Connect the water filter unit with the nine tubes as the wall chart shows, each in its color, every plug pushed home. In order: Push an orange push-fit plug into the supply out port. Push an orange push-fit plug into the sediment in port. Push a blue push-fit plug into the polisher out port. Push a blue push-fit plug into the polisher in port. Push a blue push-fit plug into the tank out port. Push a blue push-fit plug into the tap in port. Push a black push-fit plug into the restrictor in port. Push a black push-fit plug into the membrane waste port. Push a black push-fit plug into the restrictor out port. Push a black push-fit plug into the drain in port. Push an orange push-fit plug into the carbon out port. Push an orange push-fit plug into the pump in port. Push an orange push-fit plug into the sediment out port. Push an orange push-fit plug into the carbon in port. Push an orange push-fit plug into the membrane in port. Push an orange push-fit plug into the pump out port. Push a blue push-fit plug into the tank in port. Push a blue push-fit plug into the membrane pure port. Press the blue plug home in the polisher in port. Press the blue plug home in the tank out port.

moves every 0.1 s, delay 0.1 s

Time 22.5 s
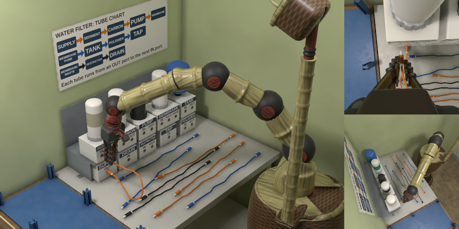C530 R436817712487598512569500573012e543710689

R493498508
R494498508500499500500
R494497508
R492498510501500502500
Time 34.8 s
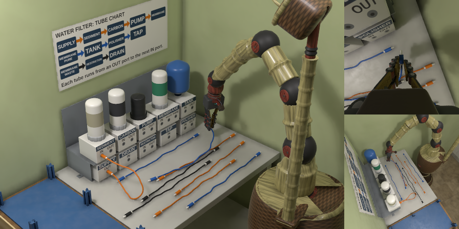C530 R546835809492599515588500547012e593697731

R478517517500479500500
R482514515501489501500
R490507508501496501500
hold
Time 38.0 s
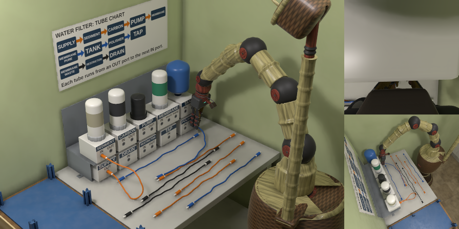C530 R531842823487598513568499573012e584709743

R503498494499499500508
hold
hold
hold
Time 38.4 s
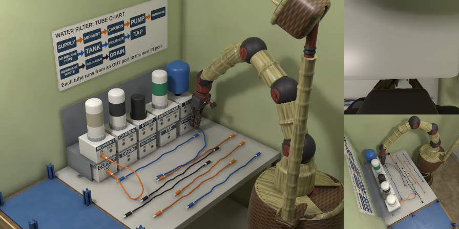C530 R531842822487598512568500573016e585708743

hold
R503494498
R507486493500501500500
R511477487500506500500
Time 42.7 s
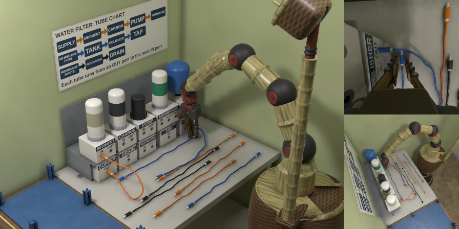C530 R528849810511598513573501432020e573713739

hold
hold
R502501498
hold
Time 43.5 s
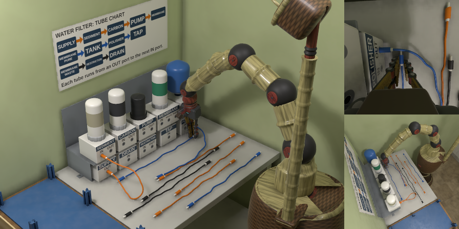C530 R528849810511598514573501432012e573713739

hold
R499496495499497499500
R497492492499492499500
R497489493500483500500
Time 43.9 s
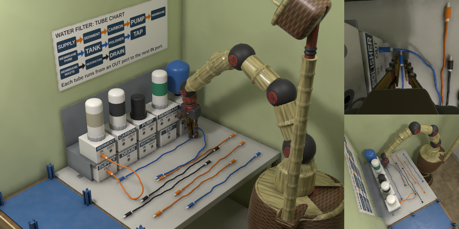C530 R528849810512598513574500433012e573713738

R501490495500475500500
R504492497500470500500
R504494498500468500500
R504494499500467501500
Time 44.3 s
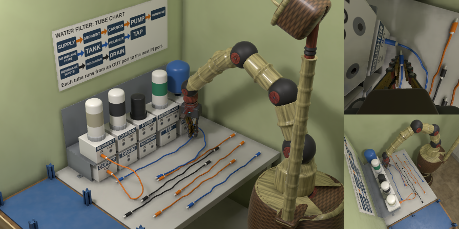C530 R527846808507598516592500460012e575709735

R504494498499467500500
R504493498500467500500
R504494498500467500500
R504494498500467500500
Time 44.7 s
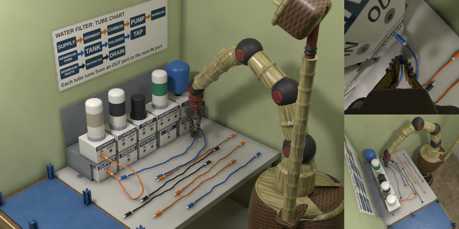C530 R529844807499598518600500508012e579705734

R503494499500467500500
R502495499500468500500
R501496500500470500500
R498497501500477500500
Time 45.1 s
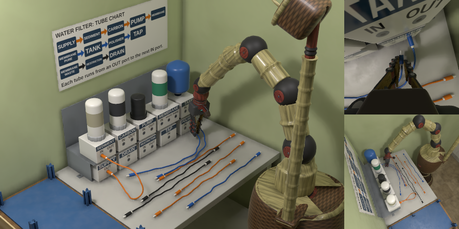C530 R530842807491598515585500553012e583703734

R497498502500484500500
R498499501500491500500
hold
hold
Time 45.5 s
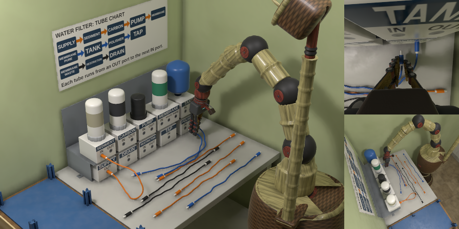C530 R529842808487598512569500572012e584704735

hold
hold
hold
hold
R496498503
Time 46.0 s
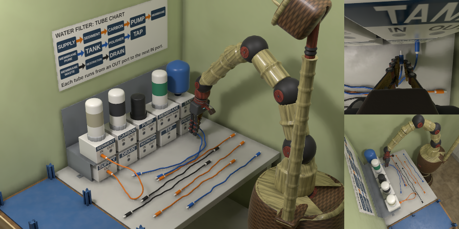C530 R529842808487598512569500573012e584704735

R491497507
R490497509
R491497508
R493498506
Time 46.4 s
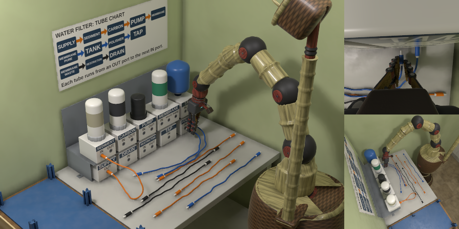C530 R526842811487598512569500573012e582705737

R493498506
R491497508502499502500
R489496511503499503500
R487495512504500504500
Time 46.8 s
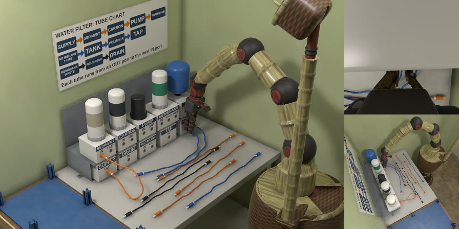C530 R523842813487598512568500573012e581707739

R485494515505500504500
R487494513504500504500
R488494512504500504500
R493495507503500503500
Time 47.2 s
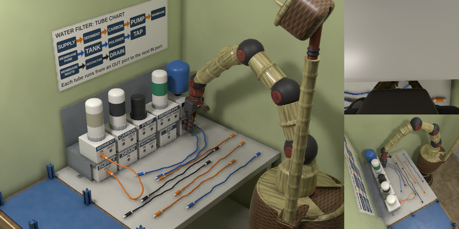C530 R522842814486598513568500573012e579709740

R498497502502500501500
R501498498501500500500
R504499495500500499500
R504499495
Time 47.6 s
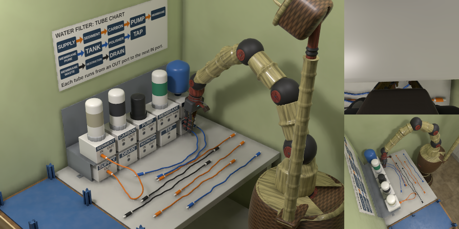C530 R522842814487598513569500573012e580708739

hold
R504499495
hold
R504499495499500500510
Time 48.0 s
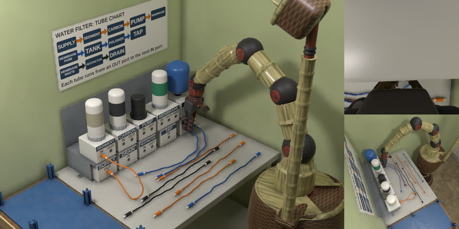C530 R522842814487598513569499573012e580707738

R504499495499500499508
R504499495499500499500
hold
hold
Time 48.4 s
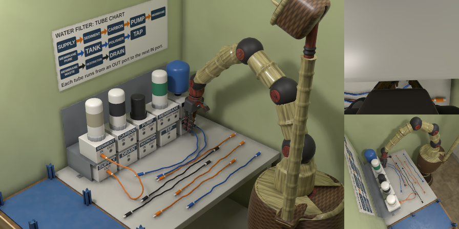C530 R522842814487598513569500573014e581707738

hold
R500498499
R505490495
R511480490500503500500
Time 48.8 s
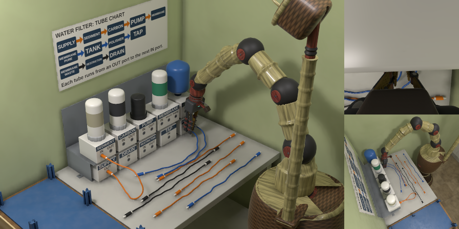C530 R523842813487598512569500573020e581707738

R518474483500512500500
R524474478500521500500
R525481477500529500500
R523489478500533500500
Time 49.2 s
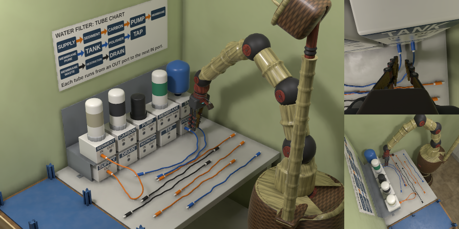C530 R530833807489598514579500561020e586699730

R522495480499534499500
R522497480499534499500
R522498480500535499500
R522498480500535500500
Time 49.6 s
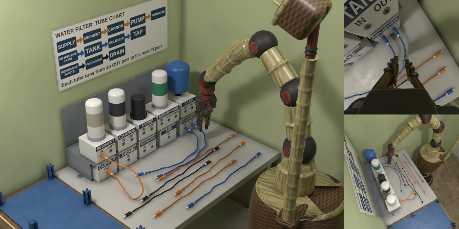C530 R540830798497598517599500516020e590693723

R522498481500534500500
R522501481500534500500
R521503482500534499500e500498498
R519504483500532499500e498498500
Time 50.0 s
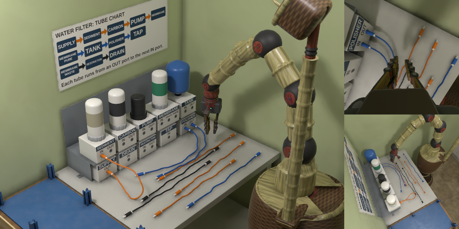C530 R549831790505598517594501467020e593691718

R516504486500526500500
R512504488499519500500
R507500494500511500500
R503498498500504500500
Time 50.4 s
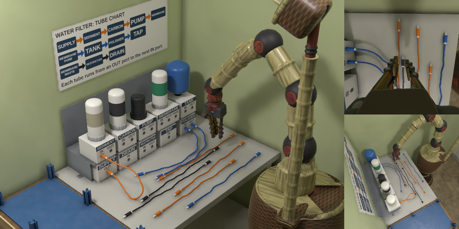C530 R555833784512598513575500434020e594690717

hold
R500499499
hold
hold
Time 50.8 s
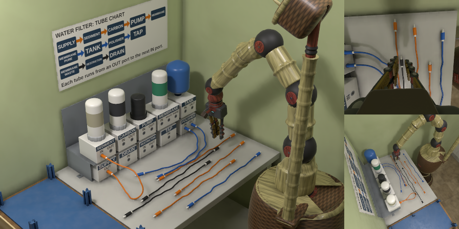C530 R556833784512598513572500431020e594690717

R498504497497499503500
R495511494494498505500
R493520492492497507500
R492524491492497508500
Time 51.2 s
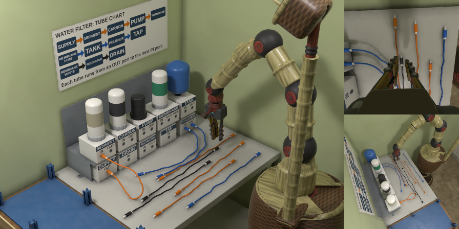C530 R555835783508599509573500432020e593691719

R494524493494498506500
R498521495497499503500
R500516497
R501511498
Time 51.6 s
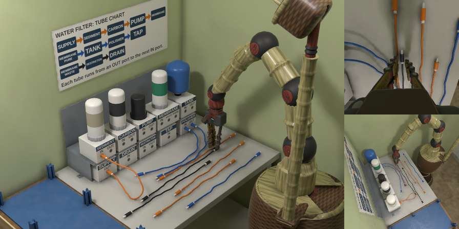C530 R552846780501600500575500434020e591696725

hold
R501501499
R501501499500501500492
hold
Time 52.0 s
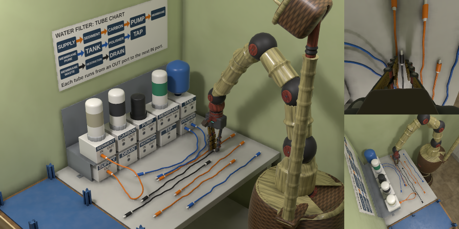C530 R552848780500600500575500434020e590697727

hold
hold
hold
hold
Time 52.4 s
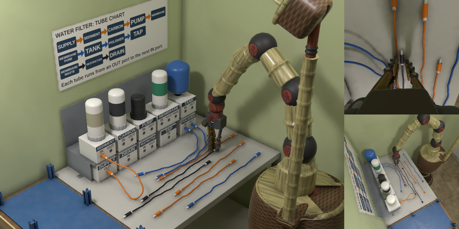C530 R552848780500600501575500434018e590697726

hold
R502501498
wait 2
R506493502
R512485506499501500500
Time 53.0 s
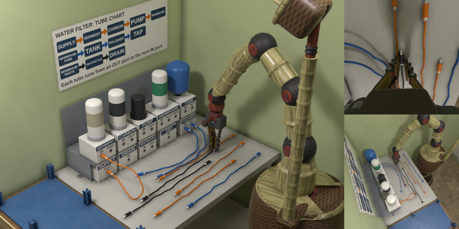C530 R552849780500600501575501434013e590697726

R523483517500502500500
R533488525500503500500
R538496530500504500500
R537503529500504500500
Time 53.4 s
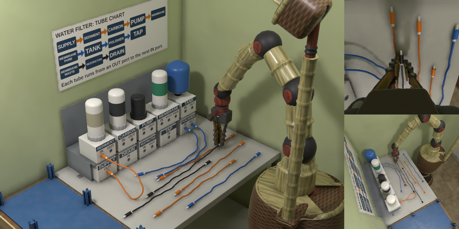C530 R560844787500600500573500432013e596695727

R528510521
R517514512500501499507
R507510504
hold
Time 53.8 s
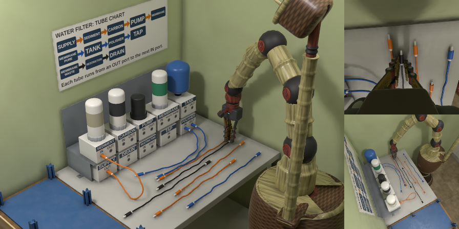C530 R572848797499600499570500429013e600698735

hold
R501498499
hold
hold
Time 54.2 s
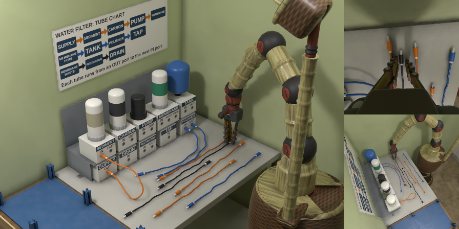C530 R573849797500600500570500429020e600699735

hold
R499487498501499500500
R497475497501498500500
R487467491502491499500
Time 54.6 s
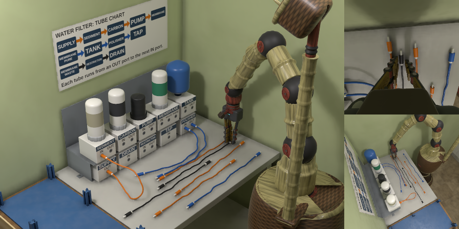C530 R573847797500600500571500429020e600698734

R475470482502482498500
R463480476502473499500
R455493473501468499500
R453500471501466499500
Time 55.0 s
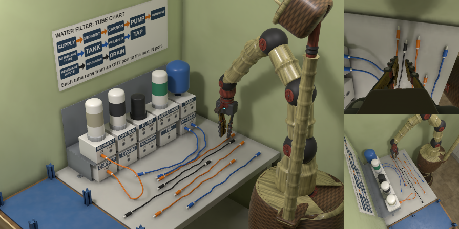C530 R563836791501600504586501448020e599692724

R452501470502465500500
R453500469502465500500
R454500469501465501500
R453500470501465501500
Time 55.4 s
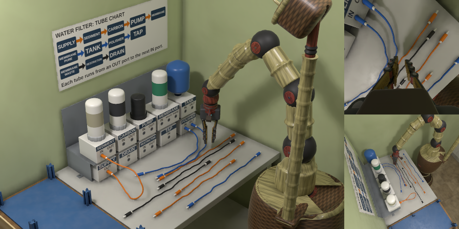C530 R543836779501600507600499496020e590692718

R452500471501466501500
R452500471501466502500
R452500471501465502500
R453499471501465502500
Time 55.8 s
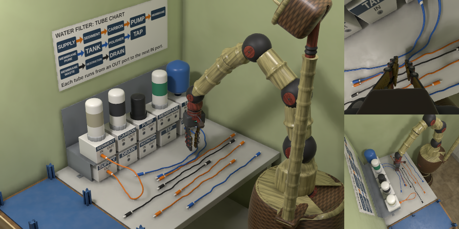C530 R522837766497600508589499545020e582693713

R453499471501465502500
R453498471500466503500
R453497471500466503500
R453496471500465503500
